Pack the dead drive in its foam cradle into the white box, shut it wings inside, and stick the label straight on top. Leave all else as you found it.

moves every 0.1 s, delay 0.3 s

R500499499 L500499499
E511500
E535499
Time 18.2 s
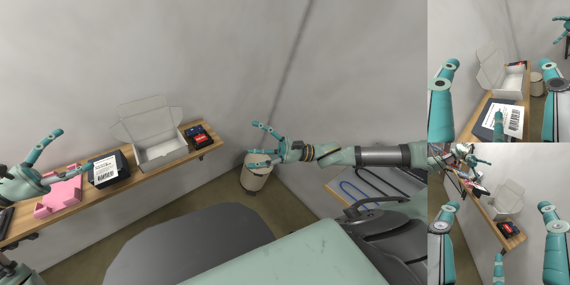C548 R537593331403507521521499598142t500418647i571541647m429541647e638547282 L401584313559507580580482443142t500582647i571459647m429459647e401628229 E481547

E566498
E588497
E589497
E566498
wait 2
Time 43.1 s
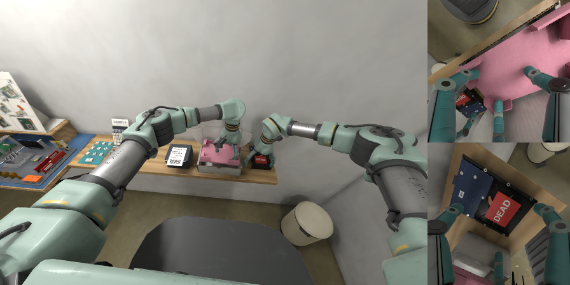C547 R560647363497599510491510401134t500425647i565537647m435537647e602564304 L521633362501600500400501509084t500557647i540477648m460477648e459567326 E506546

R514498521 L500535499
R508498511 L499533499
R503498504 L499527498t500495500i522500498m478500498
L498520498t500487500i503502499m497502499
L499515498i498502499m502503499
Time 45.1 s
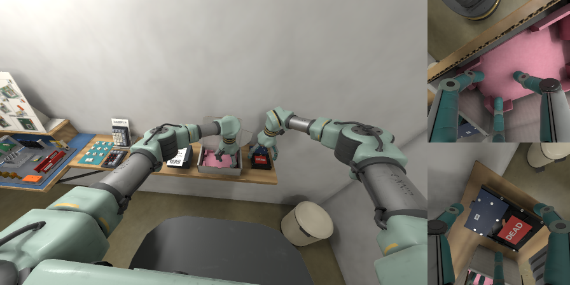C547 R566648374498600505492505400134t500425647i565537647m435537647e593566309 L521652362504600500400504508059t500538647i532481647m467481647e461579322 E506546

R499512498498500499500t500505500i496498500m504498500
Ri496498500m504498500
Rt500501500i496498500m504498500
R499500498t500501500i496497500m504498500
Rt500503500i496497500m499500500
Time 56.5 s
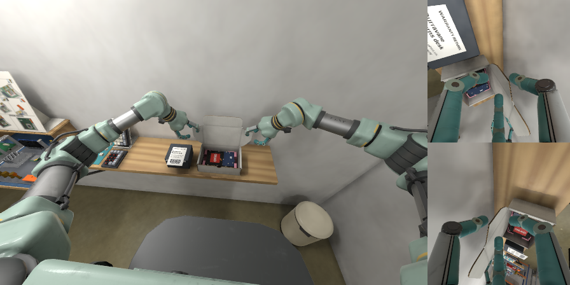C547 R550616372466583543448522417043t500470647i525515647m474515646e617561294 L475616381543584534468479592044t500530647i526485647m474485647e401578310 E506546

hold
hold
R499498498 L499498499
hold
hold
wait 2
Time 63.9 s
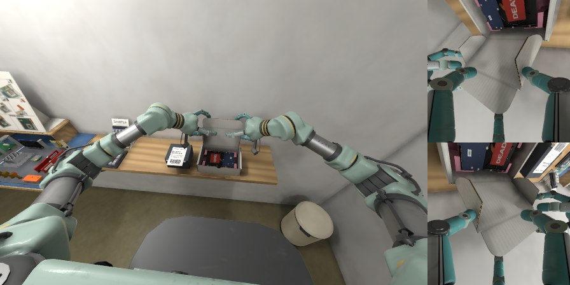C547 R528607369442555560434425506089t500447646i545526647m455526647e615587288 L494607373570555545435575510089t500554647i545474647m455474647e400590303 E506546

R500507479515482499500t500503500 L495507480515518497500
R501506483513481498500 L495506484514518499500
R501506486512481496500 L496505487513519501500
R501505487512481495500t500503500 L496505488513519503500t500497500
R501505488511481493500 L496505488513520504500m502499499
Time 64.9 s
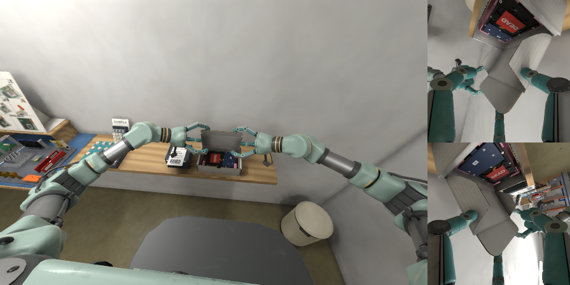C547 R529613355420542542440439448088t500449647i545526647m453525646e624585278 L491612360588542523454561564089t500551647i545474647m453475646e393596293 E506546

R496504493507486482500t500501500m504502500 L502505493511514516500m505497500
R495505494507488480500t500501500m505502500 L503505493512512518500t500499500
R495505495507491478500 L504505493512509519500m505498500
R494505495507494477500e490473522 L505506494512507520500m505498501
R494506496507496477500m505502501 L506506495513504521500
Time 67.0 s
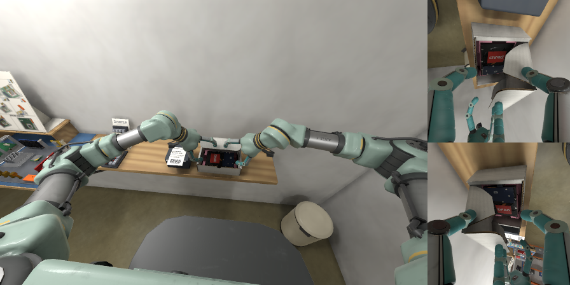C547 R527620352458581541430500429088t500447646i545526647m456526646e614566297 L492620356550581531448499586088t500553647i545474647m456474647e400585307 E506546

R495503501502509495500 L506508500510489514500
R497501501500508501500m500499500 L506508500508490512500t500497500
R498498499496508508500 L504507498506493509500t500497500
R498497498493509514500m500500499e506512493 L503507496503496506500m500500501
R498496498492510517500t500503501 L501507494502499505500t500496500
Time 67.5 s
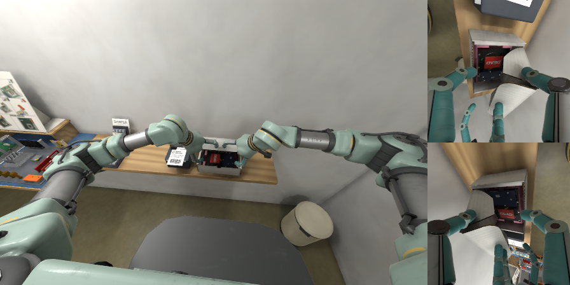C547 R526622353470583547424509436088t500447646i545526647m455526647e609565301 L493623356535583543441484579089t500553646i545474647m454474646e407585311 E506546

R498496498491511517500t500504501m500501500 L501507494
R498497499491512516500m500501500 L500507494501500504500
R497498500491514513500 L500508494501500503500m501500501
R496500501491515509500 L500509494501500504500t500495500
R495503501490515503500t500503499 L500509494501500504500
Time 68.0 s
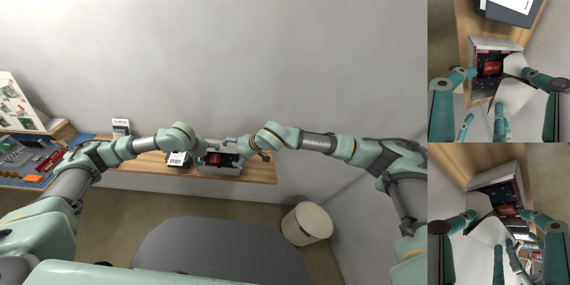C547 R525621352461581544416488447088t500448647i545526647m455526647e612570297 L493625354527584548440476576089t500553646i545474647m454474646e409586312 E506546

R494505501490513495500 L500509494501500504500
R493509500490510488500 L500509494501500504500
R494511498492507484500 L499510494501500504500m501501500
R495515494495503486500t500502500e474487519 L499513493501499505500t500495500
R498518489499498491500 L499518491500498506500
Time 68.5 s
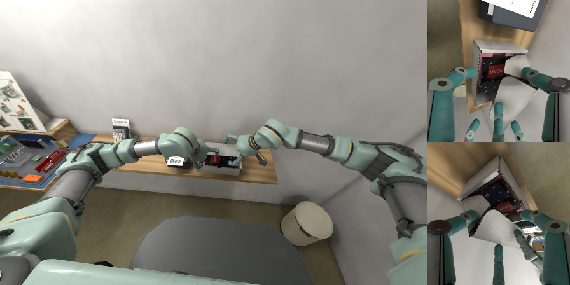C547 R524622352464584540409477466088t500448647i545526647m455526647e608571300 L492628352524584549441473576089t500553646i545474647m454473647e410587311 E506546

R501520486502495496500 L499521490500497506500m502503500
R503521486503493499500 L499522491499497506500
R504521488503493499500m502500500 L498520493
R503519490503493499500 L497518495499499502500t500498500m501504500
R502517492t500502500 L497515496499500500500m501505500
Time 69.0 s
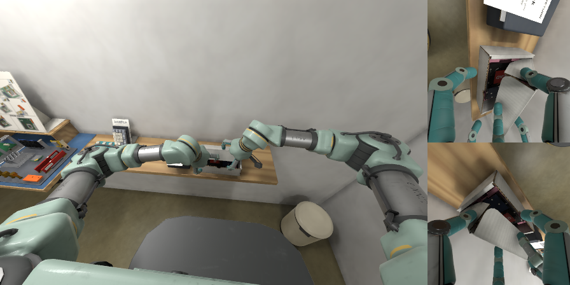C547 R523630349477590537406488468089t500448646i545526647m454526646e603570303 L492635348518585549442469575088t500551647i545474647m455472647e412591311 E506546

R501513494502496500500m504498500 L497510498500500499500m500505500
R501509495501497500500 L498506499500500499500m500506500
Rm505498501 Lt500499501m499506500
Lm498506500
Rt500501500m506498500 Lt500499500
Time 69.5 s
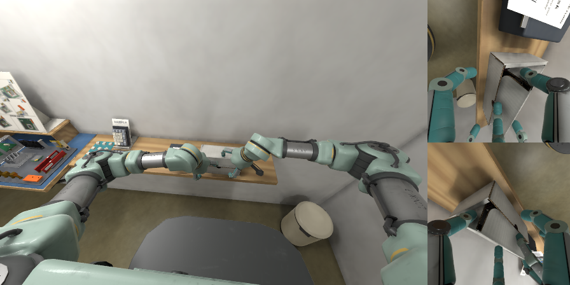C547 R524636346474589538408490461089t500448646i545526647m452527646e605575301 L491642346516586548443469576087t500550647i545474647m457472647e412594309 E506546

Rm507498500 Lm497505500
Rm507497500 Lt500500499
Rm507497500
Rm508497500 Lm496505500
hold
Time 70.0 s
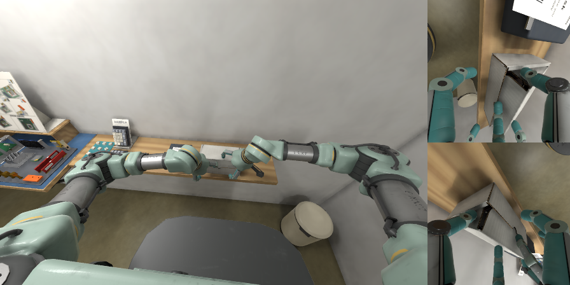C547 R524637345474589538409490460089t500448647i545526647m453527647e606575300 L491643346517587547443469576087t500551647i545474647m457474647e411594308 E506546

Rm509497500
Li497501500m501505500
R500500499499500498500t500501500m509497499 L496495499i490506500m510507500
R500500499498500496500m510497499 L492493496t500499500i490506500
R499499499497500492500 L486492493504501501500i490506500m510507500
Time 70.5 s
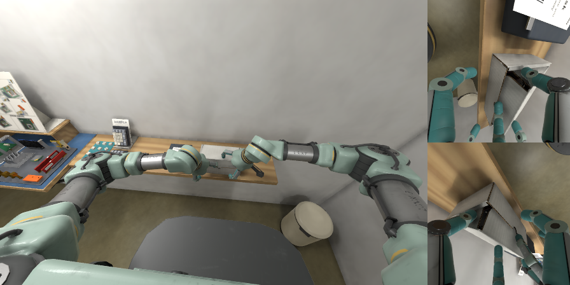C547 R524637345474589538409490460089t500448647i545526647m453526647e606575300 L491643346517587547443470576087t500552646i545474647m456474647e411594308 E506546

R498499499495499488500 L482492491507503503500i489506500m510506500
R497499499494499485500t500499500 L478494491512507505500i489506500m511506500
R497501499493499484500m505498500 L476495493516509507500i489506500m511506500
R497505498495500483500m504499500 L475496494518510509500t500493500i495503498m505503498
R498508497497500482500m502500500 L475496494519510510500t500479497i483510491m517510491
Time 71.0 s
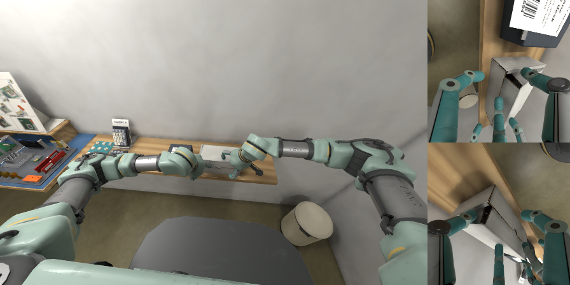C547 R524638345483592534408498460085t500449647i545526647m458525646e600571304 L485641343516584552446464576063t500551646i529483647m471484647e406594306 E506546

R498510496499500482500 L475497493520510511500t500494500i497502500m502501500
R499508497500500483500m500501501 L475499491520510512500t500493500
R499507497500500486500m499501501 L475500488520510513500t500491501
R500504498500500489500m499501501 L474502487519509513500
R502498498m499501500 L474502486519508514500t500489500
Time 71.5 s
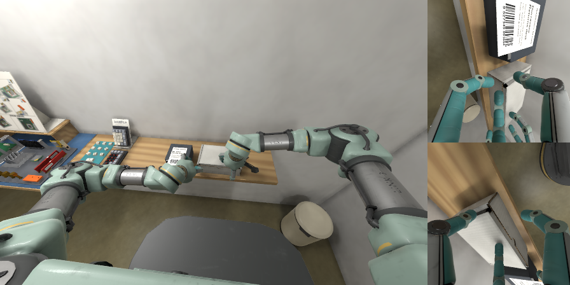C547 R524641344505595530410517459085t500448647i545526647m459524646e587566311 L475639342514570570463438569039t500540646i518489645m481489645e397595298 E506546

R505491499t500503500i497498500m504498500 L474503486519507514500t500494498i490506496m511506496
R512482505499498501500t500512500i490494500m511494500 L475503485519506515500t500499500i501500500m500500501
R519475513498494505500t500512500i490494500e525482494 L475504487519506515500t500497499i496502498m504502498
R528472524496489509500t500512500i490494500m509494500e541483487 L475503492518505514500t500488496i489506494m511507494
R533473532495485512500t500505500i495497500e545490483 L476504498516504513500t500500501i503498501m497499501
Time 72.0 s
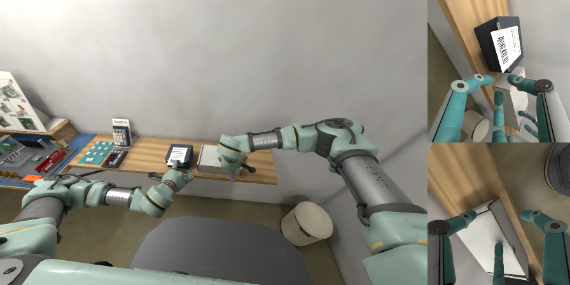C547 R525640344514594530412526459078t500452647i542524647m461523647e583563313 L465640337511552584484417553025t500526645i516491645m484491645e390597288 E506546

R535475536495484514500t500505500i495497500e544495481 L481502503512503510500t500502502i507496503m493496503
R533479535495485513500i497498499m503498499e535499483 L486502505508502507500
R526484528497488511500t500509498i489494497m511494496 L492501504505501504500
R518488519498491508500t500503499i497498499m503498499
R510492510t500499500i500500501m497502501
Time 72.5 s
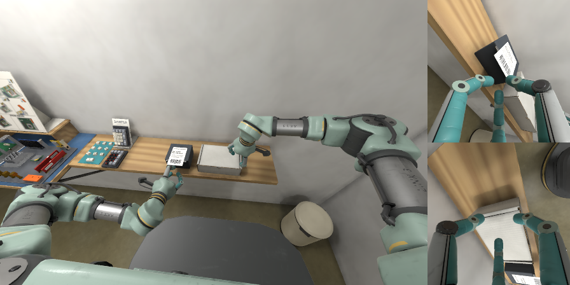C547 R536630356495597524419510443055t500464647i531518647m470517647e599558308 L455641337509536593502407536030t500524646i519489646m481489646e385597283 E506546

Rt500497501
hold
Ri501501500
hold
hold
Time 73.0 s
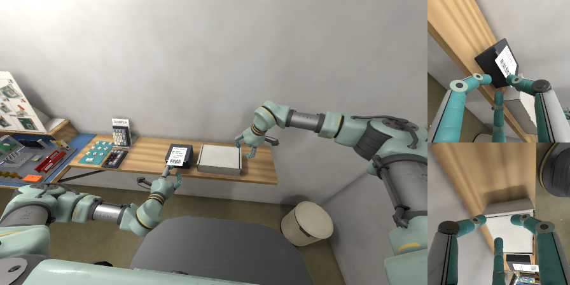C547 R541627361486597521423503436052t500466646i529517647m471517647e603558305 L454642338508534594503406534032t500524646i521488647m479488647e384596283 E506546

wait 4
L501499505
L502498511t500496500i497502500m504502500
L503498520t500495500i496502500
L503497524i496502500m505503500
L503497524t500495500i496502500m505503500
L502496520t500495500i496503500m505503500
L502497512t500495500i496503500m505503500
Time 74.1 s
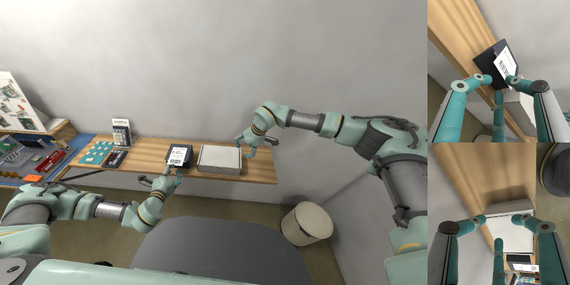C547 R541627361486597522423503436052t500466646i529517646m470517647e603558305 L455642342508534594503406534025t500520646i518490647m482490647e385595285 E506546

L501498505t500495500i496503500m505503500
Lt500495500i495502500m505503500
Lt500495500i495502500m505503500
Lt500495500i495502500m505503500
Lt500497500i495503500m506503499
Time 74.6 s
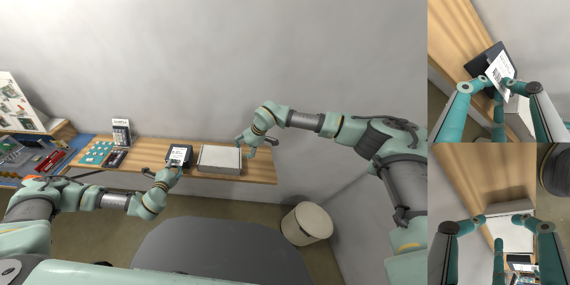C547 R540627361486597522423503436052t500466646i529517646m470517647e603558305 L455641348508534594503406534011t500513647i513493647m489494647e386594287 E506546

Lt500501500i495503500m505503499
L500498500t500497498i497503498m505503497
L500493499t500491496i492506494m511506493
L500486498t500486493i486508489m516509488
L500474496t500485493i485509489m518510488e495488504
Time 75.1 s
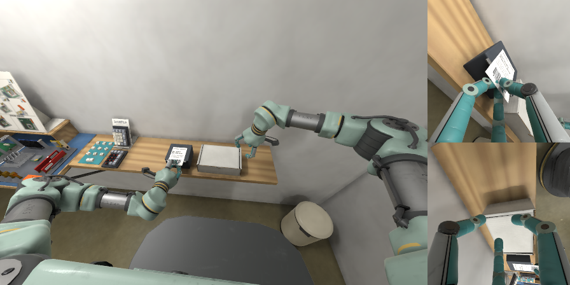C547 R541627361486597522423503436052t500466646i529517646m470517647e603558305 L455641348508534594503406534002t500511647i507496648m493496648e386594288 E506546

L502464494t500486492i485509489
L510458495
L523460499
L541469505t500487493
L555480509500501500500e547519533
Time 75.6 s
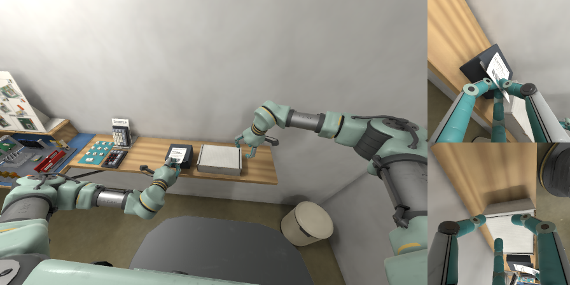C547 R541627361486597522423503436052t500466646i529517646m470517647e603558305 L455633347508534594503406534000t500508646i506496646m495496647e384590288 E506546

L565489511e558525535
Rt500504500i497498500m504498500 L569494511e564525534
R500499499500498501500t500512500i490494500m510494500 L570497510500501500500
R499500500500497503500i490494500m510494500 L570500508
R498500502499493506500t500505500i496497500m504498500 L568501507
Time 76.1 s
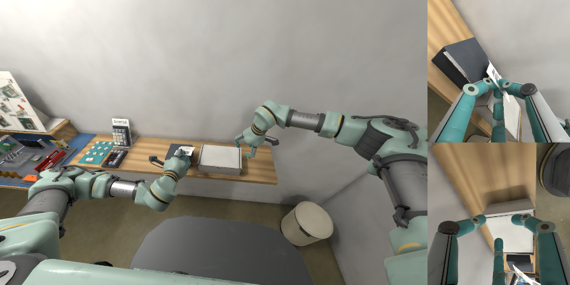C547 R541627361486597522423503436052t500466646i529517646m470517647e603558305 L473624350509534594503406534000t500508646i506496646m495496647e401597300 E506546

R496501504498490509500t500504499i494497498m506496498 L566503507500501500500
R495501506498486512500t500503500i497499500m503498500 L557506506
R494502508498484514500t500503499i496498498m505497498 L545511504
R493502508499483516500t500507497i491494496m510495496 L527518502e527503504
R492502509499483516500t500501500i499499500m501499500 L513524499
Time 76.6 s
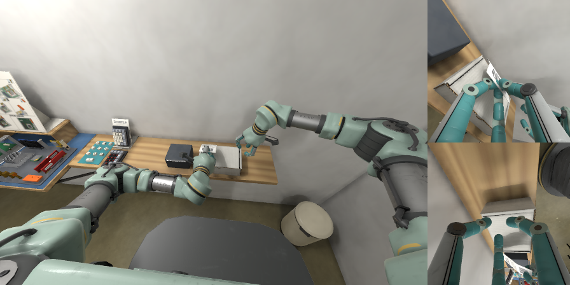C547 R539628362479596519428498431029t500478646i519511646m481511646e604561304 L500624354510534593504406534000t500508646i506496646m495496647e427606307 E506546

R492501508500485516500t500504499i495497499m505497499 L503527496
R493501507501486514500t500497502i504502503m495503503 L499525492
R495501505501490511500t500501500i498499500m502499500 L498522490
R497500503501493507500t500497502i504502502m496503502 L498517490
R498499501501496504500 L499510493
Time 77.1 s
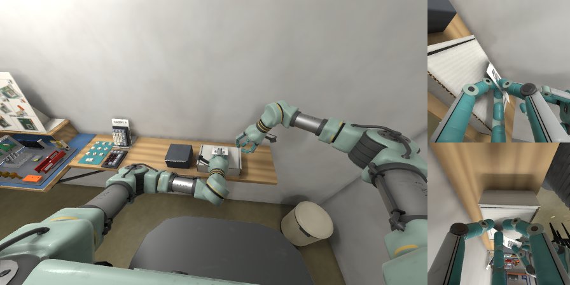C547 R536629366456589509448483417016t500483645i513508644m487507645e603568303 L509633355510534593504406534000t500508646i506496646m495496647e434609306 E506546

Rm497502501
hold
hold
L499499499
hold
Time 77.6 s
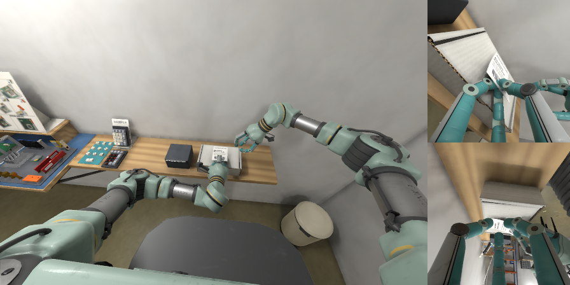C547 R535629367447585506457479412023t500480647i517509646m483510647e602570303 L509639352510534593504406534000t500508646i506496646m495496647e434611304 E506546

hold
hold
R499498498 L498499499
hold
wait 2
R493499499 L499498499
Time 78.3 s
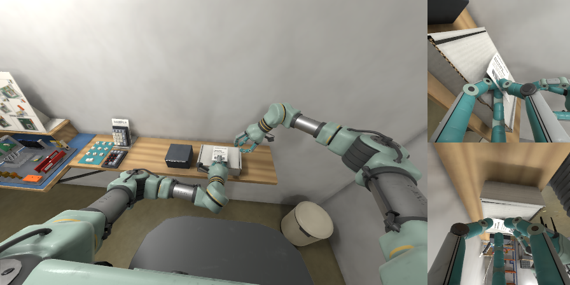C547 R535629367447585506457480412024t500480647i517510646m483510647e602570303 L509639352510534593504406534000t500508646i506496646m495496647e434611304 E506546

R486500501
R471501503
R459503505
R449505507
R446507507
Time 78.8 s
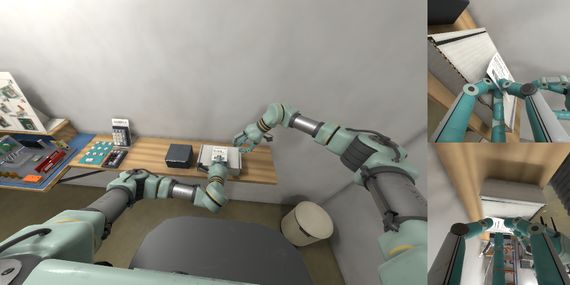C547 R531630368447585506457480412024t500480647i517510647m483510647e600570305 L509639352510534593504406534000t500508646i506496646m495496647e433611304 E506546

R452511506
R463516503
R478518501
R489519500
R496516499
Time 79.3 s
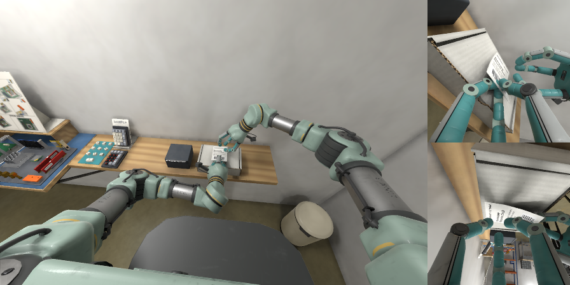C547 R513633370448585506457479412024t500480647i517510647m483510647e585573310 L509639352510534593504406534000t500508646i506496646m495496647e434611304 E506546

R499514499 Lt500490495i489507493m513508492
Lt500497499i496502498m504503498
Lt500501500i501500500m499500500
Rt500499500 Lt500502500i502499500m498499500
Lt500503499i503499499m497498499
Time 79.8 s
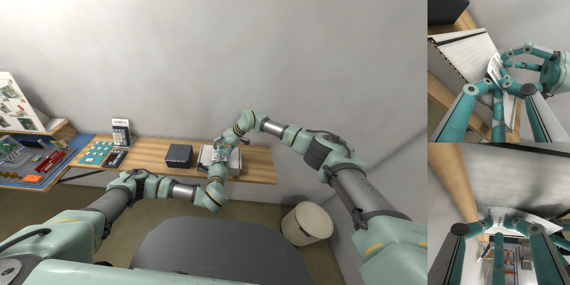C547 R510639371447585506457480412022t500481646i515510646m483510647e581577311 L509639352510534593504406534000t500508647i506496646m495496647e434611304 E506546

Rt500498501i504501502
R500504497 Lm497499500
Rt500497501 Li501500500
Rt500496502i505500502
Ri506500502 Lm497499501
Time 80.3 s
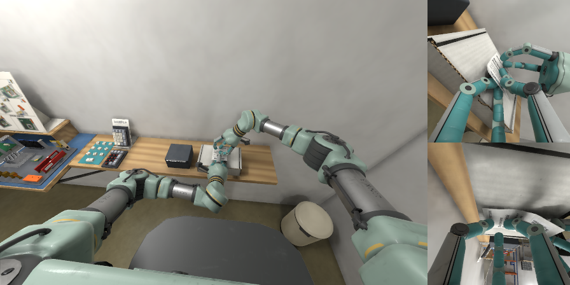C547 R510639371447585507457480412021t500482646i515510646m483510647e581577311 L509639353510534593504406534006t500512646i509494645m493494646e434611305 E506546

Rt500496502
Lm498500500
Rt500495502i507501502 Li500501500m500501500
hold
Ri508501502
